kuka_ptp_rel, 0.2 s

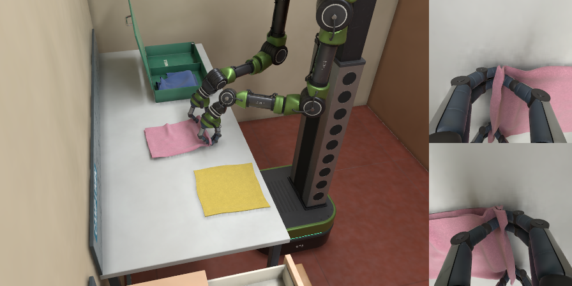R joints -23 -4 95 -20 -51 -150, 495 -84 816, 8 0 -100, -100 0 -8, 1, tips 0 -8 141, 12 9 144, -12 11 145. L joints -26 -4 96 -26 -55 -140, 483 76 816, 7 0 -100, 99 10 7, 2, tips 0 8 141, 12 -11 145, -12 -12 145. Torso joints 698. Base. Camera 789 1395 1953, -19 -74 -65, -97 24 1

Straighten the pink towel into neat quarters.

R: PTP_REL {A1 -0.02, A2 0.02, A3 -0.10, A4 -0.04, A5 0.07, A6 0.06}
R: GRIP(0.0)
R: SET_middle({middle_x 0.0, middle_y -1.8, middle_z -0.6})
L: PTP_REL {A1 0.03, A2 -0.02, A3 0.16, A4 0.06, A5 -0.11, A6 -0.10}
L: GRIP(0.0)
